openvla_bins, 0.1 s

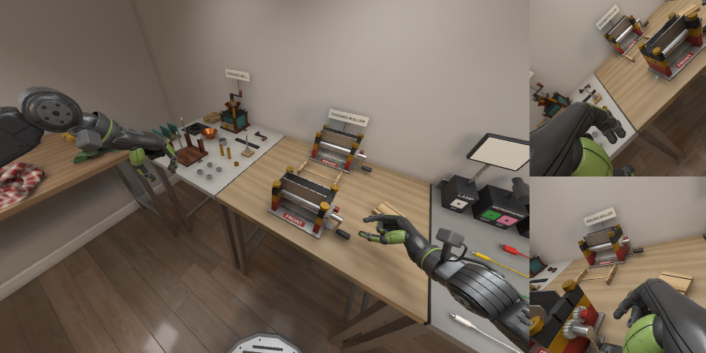R 286 140 513, -69 8 72, 57 -56 61, 23, tips 15 18 125, 15 69 126, 6 44 74, -10 40 66, -21 39 60. L -275 -12 487, 0 74 67, -70 48 -53, 36, tips 15 -21 125, 24 -72 125, 6 -73 126, -10 -41 66, -21 -39 60. Base. Camera 549, 0 -74 -67

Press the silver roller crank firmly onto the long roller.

126 130 131 134 122 134 43 128 129 128 128 127 128 128 128 128 128 128 128 128 128 128 128 128 128 128 128 128 97 128 128 128 128 128 128 128 128 128 128 128 128 128 128 128 128 128 128
